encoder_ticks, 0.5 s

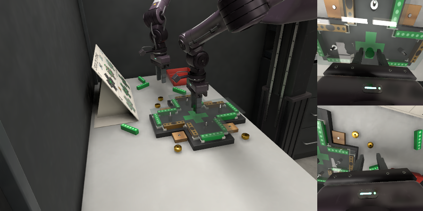R joints 84 72 -119 114 -58 -15 -58, 349 -328 116, 0 0 -100, 10 -100 0, 37. L joints 70 -4 -115 87 -66 -19 -10, 306 -75 64, 0 0 -100, -19 -98 0, 40. Torso joints 910. Base. Camera 747 624 511, -32 -82 -46, -92 39 -6
3007,2868,689,3341,1390,1878,1388,37,2849,2005,745,3037,1302,1837,1931,40,910,0,0,2048

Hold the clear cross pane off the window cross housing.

3007,2868,689,3341,1390,1878,1388,37,2849,2004,746,3034,1301,1839,1930,0,910,0,0,2048
